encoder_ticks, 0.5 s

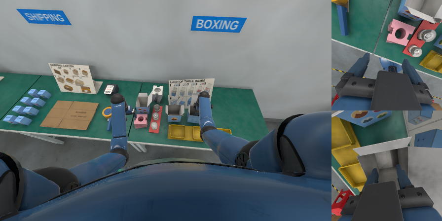R joints 15 22 61 0 -84 -89, 547 -341 128, 0 0 -100, 96 -27 -1, 52. L joints 1 12 95 0 -108 -1, 508 224 237, 0 0 -100, 0 -100 0, 94. Torso joints 831. Base. Camera 97 -8 990, 50 -6 -87, -12 -99 0
2219,2303,2744,2049,1094,1032,52,2061,2189,3134,2048,821,2035,94,831,0,0,2048

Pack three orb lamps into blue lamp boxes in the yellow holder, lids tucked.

2220,2307,2717,2049,1123,1031,75,2061,2189,3134,2048,821,2035,94,831,0,0,2048
